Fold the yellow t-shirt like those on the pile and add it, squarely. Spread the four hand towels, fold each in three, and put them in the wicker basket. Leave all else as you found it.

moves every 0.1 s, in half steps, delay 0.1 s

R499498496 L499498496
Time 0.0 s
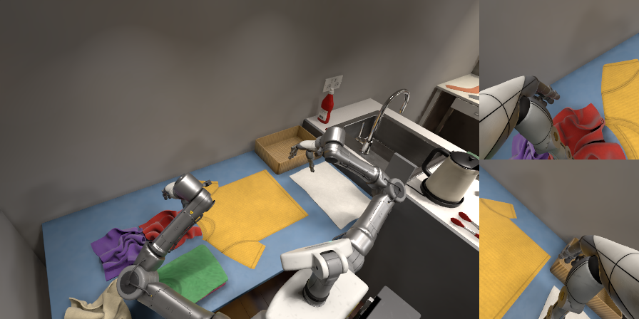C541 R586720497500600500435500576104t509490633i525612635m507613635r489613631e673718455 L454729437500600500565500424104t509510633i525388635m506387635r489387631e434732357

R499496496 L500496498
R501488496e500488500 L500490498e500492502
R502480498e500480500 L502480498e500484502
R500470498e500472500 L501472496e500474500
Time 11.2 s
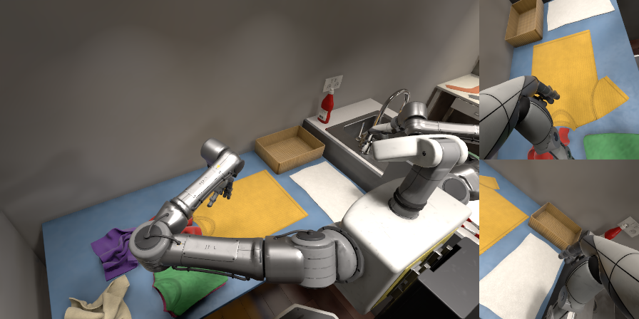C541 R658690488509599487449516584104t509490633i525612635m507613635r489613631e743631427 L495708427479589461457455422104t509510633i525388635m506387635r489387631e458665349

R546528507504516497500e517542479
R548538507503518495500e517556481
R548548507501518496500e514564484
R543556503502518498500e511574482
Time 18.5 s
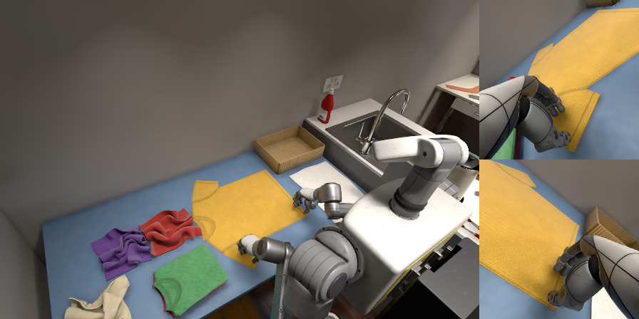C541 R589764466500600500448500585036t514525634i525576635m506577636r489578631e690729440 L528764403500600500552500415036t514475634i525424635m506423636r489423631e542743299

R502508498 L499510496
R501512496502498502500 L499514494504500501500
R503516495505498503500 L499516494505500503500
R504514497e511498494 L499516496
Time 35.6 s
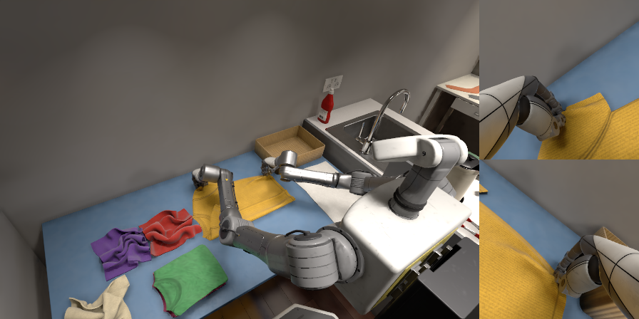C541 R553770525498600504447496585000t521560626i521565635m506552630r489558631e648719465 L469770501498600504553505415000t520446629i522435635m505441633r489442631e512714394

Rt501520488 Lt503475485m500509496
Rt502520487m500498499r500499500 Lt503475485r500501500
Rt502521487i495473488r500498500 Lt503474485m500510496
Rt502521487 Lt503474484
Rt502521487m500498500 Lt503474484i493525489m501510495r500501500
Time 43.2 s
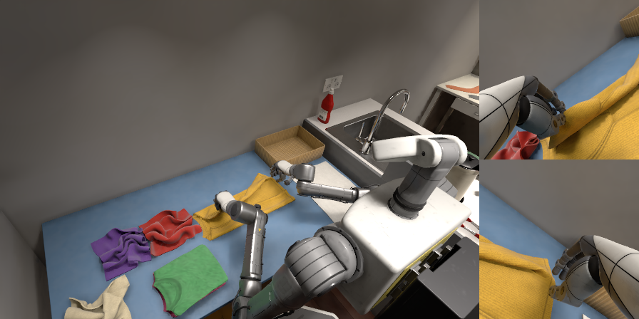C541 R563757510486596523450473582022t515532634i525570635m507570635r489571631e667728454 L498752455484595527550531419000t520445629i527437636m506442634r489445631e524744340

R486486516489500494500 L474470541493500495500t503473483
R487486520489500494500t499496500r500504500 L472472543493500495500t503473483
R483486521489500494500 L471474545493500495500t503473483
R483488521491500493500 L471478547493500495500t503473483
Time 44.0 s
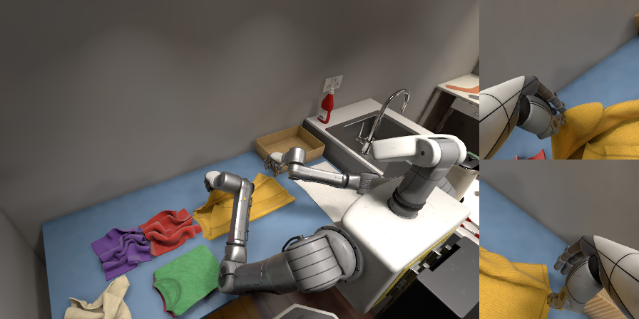C541 R557753518495599509448490585043t514521634i525581635m507581635r488581631e656719464 L486743474491598515551518416000t520445629i527437636m506442634r489445631e511733364

R488500514495500497500 L474506543495500497500t503473483
R488502514 L474510543495500497500t503473483
R490504514498500498500 L474514543495500497500t503473483
R490508514496500499500 L472518543495500497500t503473483
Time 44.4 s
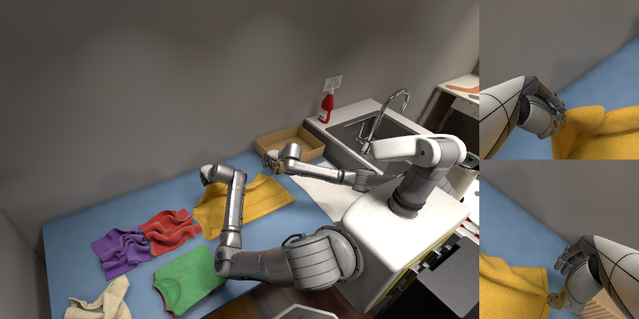C541 R554753521497600505448494585043t514521634i525581635m507581635r488581631e652717467 L480745483493599510551512415000t520445629i527437636m506442634r489445631e508727374

R490508514498500498500 L474522543498500498500t503473483
R491508509 L477522536498500498500t503473483
R493508505500500500500 L484520527t503473483
R496504503 L490512516500498500500t503473483
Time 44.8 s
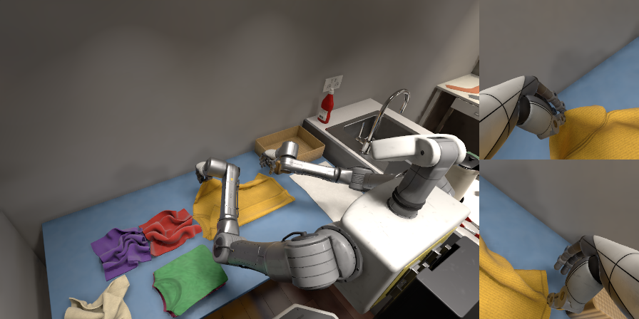C541 R552756524498600503448496585043t514521634i525581635m507581635r488581631e648716468 L475749492496600507552508415000t520445629i527437636m506442634r489445631e507721383

R500500500500500500500 Lt503473483
L500498498t503473483
Lt503473483
Lt503473483
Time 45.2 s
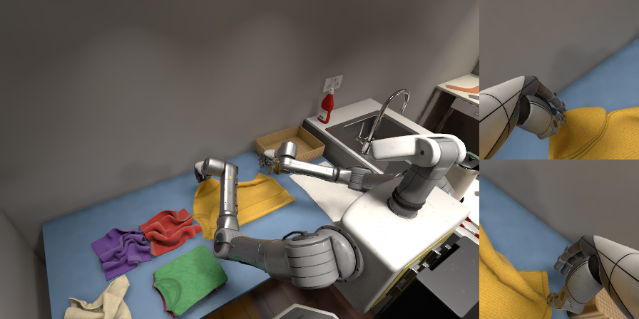C541 R551757525498600503448497585043t514521634i525581635m507581635r488581631e648716468 L474751495496600506552507415000t520445629i527437636m506442634r489445631e507719385

Lt503473483
Lt503473483
Lt503473483
Lt503473483
R498500498500502500500t500501500i500499500m500499500r500499500 Lt503473483
R493506497500506500500i500498500 Lt503473483
R488514498500512500500t500503500i500499500m500498500r500498500 Lt503473483
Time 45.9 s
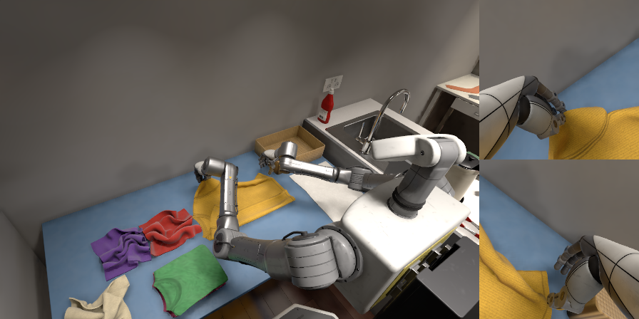C541 R551757525498600503448497585043t514521634i525581635m507581635r488581631e647716467 L473751495496600507552508415000t520445629i527437636m506442634r489445631e507719385

R481522497500516500500t500502500i500501500m500500501r500497500 Lt503473483
R479528495500516500500t501509499i500497500m500498500 Lt503473483
R483528495502512500500t500501500i500499500 Lt503473483
R489524496502508500500t500503499 Lt503473483
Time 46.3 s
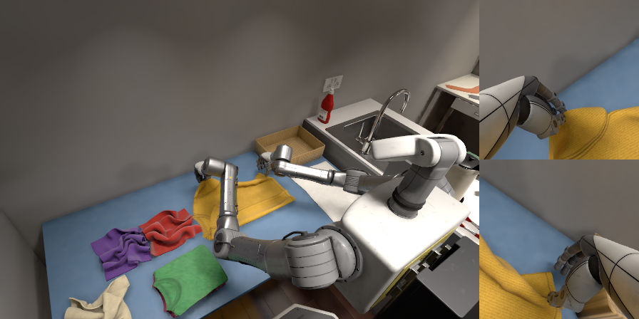C541 R547761525499600502457497590039t514525634i525580635m507579636r489578631e641718465 L473751495496600507552508415000t520445629i527437636m506442634r489445631e507719385

R495522495t499497500i500499500m500499500 Lt503473483
R497520496m500499500 Lt503473483
R500516498 Lt503473483
R500508498 Lt503473483
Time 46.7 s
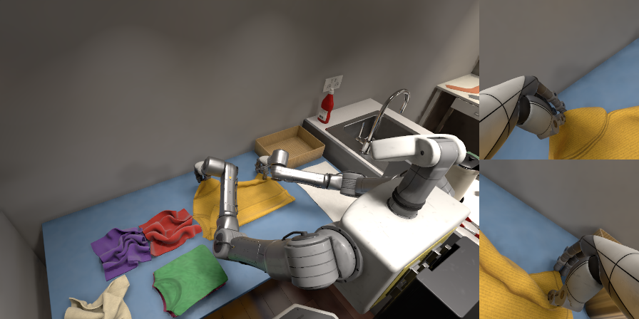C541 R546767524499600503460497592036t514526634i525578635m507577635r489578631e638719463 L473751495496600507552508415000t520445629i527437636m506442634r489445631e507719385

Ri500501500 Lt503473483
Rt500504500i500499500m500499500r500496500 Lt503473483
R502498498t500509499i500496500m500498500r500495500 Lt503473483
Rt501512498i500494499m500497499 Lt503473483
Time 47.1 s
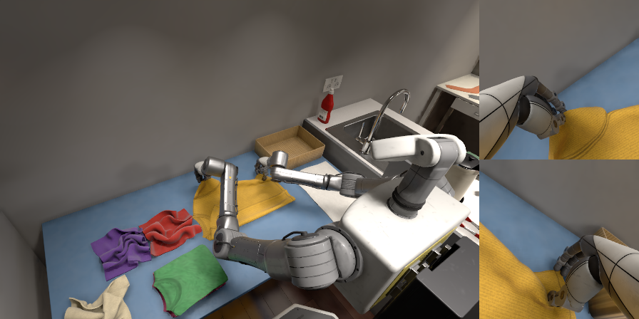C541 R546768524499600503460497592036t514525634i525577635m506577635r489577631e638720462 L473751495496600507552508415000t520445629i527437636m506442634r489445631e507719385

Rt500508498m500497499r500497500 Lt503473483
R500502498t500502500m500497500r500497500 Lt503473483
R500504498t499498501i500500501r500497500 Lt503473483
R502506500t499496501i500501501 Lt503473483
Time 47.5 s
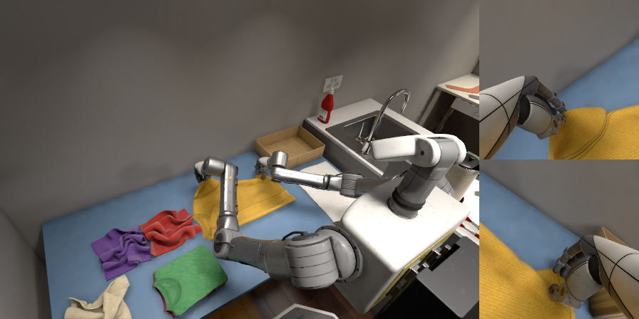C541 R545769524499600503460497592021t516536632i525572634m506573634r489572631e638720462 L473751495496600507552508415000t520445629i527437636m506442634r489445631e507719385

R502504500r500498500 Lt503473483
Rm500499500r500498500 Lt503473483
Rt499497501 Lt503473483
R503504495t499496501m500500501r500501500 Lt503473483
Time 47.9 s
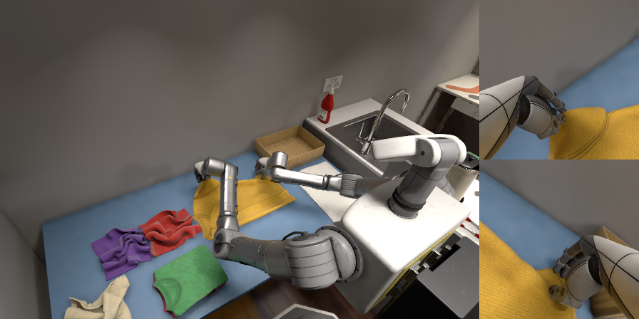C541 R545769524499600503460497592022t516534633i525573635m506572635r489568631e637720462 L473751494496600507552508415000t520445629i527437636m506442634r489445631e507719385

R505504493t499495501r500505500 Lt503473483
R505504493t499494501 Lt503473483
R505504493t499496502i500499501m500498500r500501500 Lt503473483
R505504491t499496501i500501500m500499499r500497500 Lt503473483
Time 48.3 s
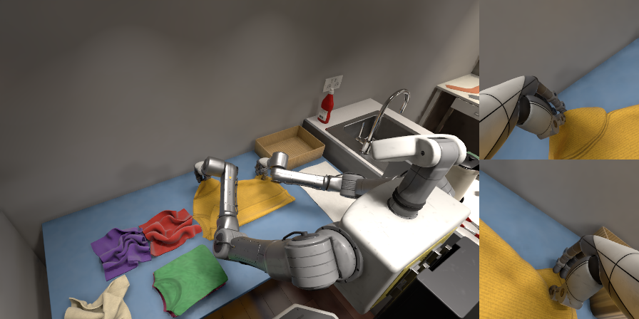C541 R546769524499600503460496592023t516533633i525573635m506572636r489573631e638720462 L473751494496600507552508415000t520445629i527437636m506442634r489445631e507719385

R505506491t500505499i500496499m500496499r500494500 Lt503473483
R505506491t501514496i499491497m500494498r500495500 Lt503473483
R505504491t501517495i499488497m500493498 Lt503473483
R505504493t501514496 Lt503473483
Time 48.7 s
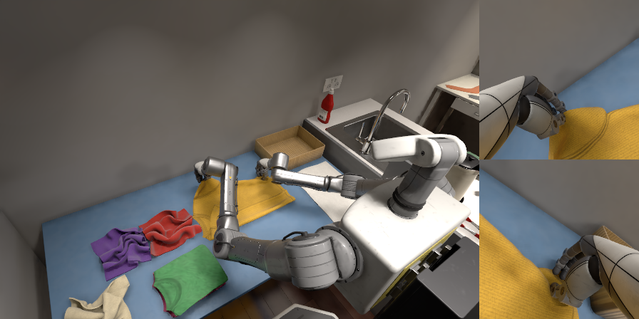C541 R546769522499600503460497592009t517541631i524567634m506567634r489567631e639721461 L473751494496600507552508415000t520445629i527437636m506442634r489445631e507719385

R503502493t500508497i500495499m500497499r500498500 Lt503473483
R503502493t499506498i499495499m500497500r500497500 Lt503473483
R503504493t499506498 Lt503473483
R505506493t499507498i499494499m500496500r500498500 Lt503473483
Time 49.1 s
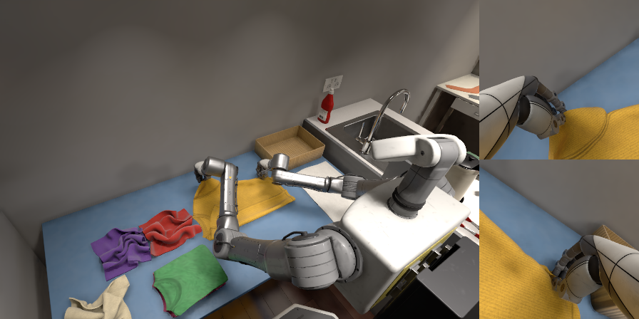C541 R547770521499600504460496592000t518547630i524563633m506564633r489564631e639721461 L473751495496600507552508415000t520445629i527437636m506442634r489445631e507719385

R505506493t500508497i500494498r500498500 Lt503473483
R503506493t500508497i500493498m500496499r500498500 Lt503473483
Rt500509497i499492498m500496499r500498500 Lt503473483
R503508495t500509497 Lt503473483
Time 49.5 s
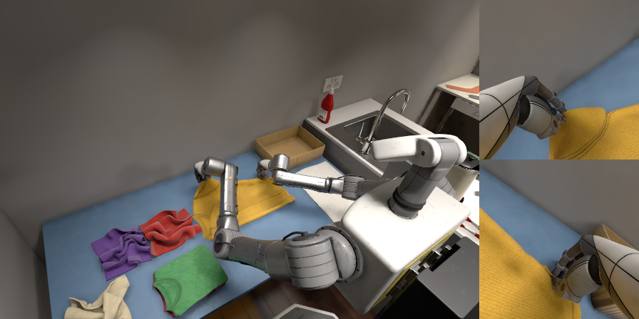C541 R547770521499600504460496592000t518548630i524563634m507563634r489562631e640722460 L473751494496600507552508415000t520445629i527437636m506442634r489445631e507719385

Rt500509497m500495499r500499500 Lt503473483
Rt500510496i499492497r500498500 Lt503473483
Rt500510496i499491497m499495499 Lt503473483
Rt500510496 Lt503473483
Rt500510496 Lt503473483
Rt500511496m500495498 Lt503473483
Rt500511496r500499500 Lt503473483
R504506497t500511496 Lt503473483
R504494501498504500500t500511496i499491497 L502498498t503473483
R507482507500508500500t500511496 L503496495t503473483
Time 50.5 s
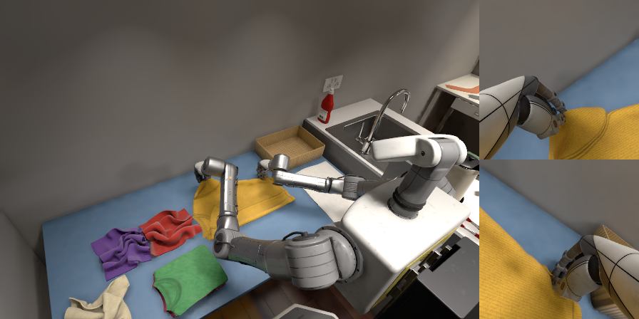C541 R547769521498600504460496592000t518548631i524563634m506562634r489559631e640722460 L473751494496600507552508415000t520445629i527437636m506442634r489445631e507719385

R510470511502510502500t500511495m500494498 L506492489t503473483
R514464510504508501500t500511495i499490496r500499500 L509488482502500502500t503473483
R518466509506502501500t500512495 L513484478t503473483
R520472509506498501500t500512495 L516482473505502503500t503473483
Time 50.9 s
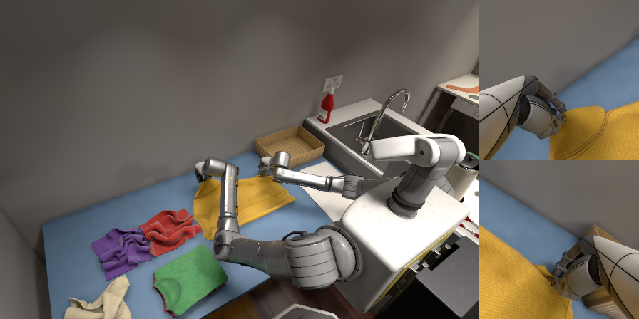C541 R549765523498600505466495594000t518547631i524562635m507561635r489558631e641721461 L474750493495600507552509415000t520445629i527437636m506442634r489445631e508721383

R524476508509494503500t500512495 L519482469507500505500t503473483
R525480504509490505500t500512495 L523482464509500505500t503473483
R520484499509488505500t500512495 L524486462507500503500t503473483
R517486495509486503500t500512495 L524490462507500503500t503473483
